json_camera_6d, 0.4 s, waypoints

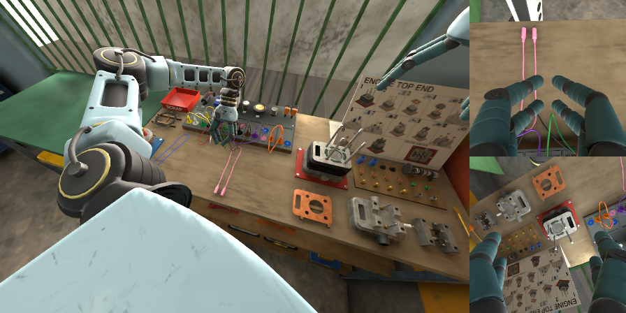R 354 -119 298, 0 59 81, -74 -55 40, 112, tips 19 -66 131, 19 66 131, -19 66 131, -19 -66 131. L -50 -62 619, -19 90 40, -94 -28 19, 10, tips 18 13 131, 19 -13 131, -19 -13 131, -19 13 131. Base. Head 43 54. Camera 1398, 0 -59 -81
{"right": {"position": [0.354, -0.119, 0.298], "rotation": [-0.677, 0.594, -0.434, -0.736, -0.546, 0.401], "gripper": 0.112, "thumb": [0.019, -0.066, 0.131], "index": [0.019, 0.066, 0.131], "middle": [-0.019, 0.066, 0.131], "ring": [-0.019, -0.066, 0.131]}, "left": {"position": [-0.050, -0.062, 0.619], "rotation": [-0.288, 0.342, -0.894, -0.939, -0.282, 0.195], "gripper": 0.010, "thumb": [0.018, 0.013, 0.131], "index": [0.019, -0.013, 0.131], "middle": [-0.019, -0.013, 0.131], "ring": [-0.019, 0.013, 0.131]}, "base": [0.000, 0.000, 0.000], "head": [0.744, 0.938]}

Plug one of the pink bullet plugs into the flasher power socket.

{"right": {"position": [0.354, -0.119, 0.299], "rotation": [-0.677, 0.594, -0.435, -0.736, -0.545, 0.401], "gripper": 0.112, "thumb": [0.019, -0.066, 0.131], "index": [0.019, 0.066, 0.131], "middle": [-0.019, 0.066, 0.131], "ring": [-0.019, -0.066, 0.131]}, "left": {"position": [-0.032, 0.077, 0.570], "rotation": [-0.191, -0.115, -0.975, -0.927, -0.304, 0.218], "gripper": 0.010, "thumb": [0.018, 0.012, 0.131], "index": [0.019, -0.014, 0.131], "middle": [-0.019, -0.013, 0.131], "ring": [-0.019, 0.013, 0.131]}, "base": [0.000, 0.000, 0.000], "head": [0.744, 0.938]}
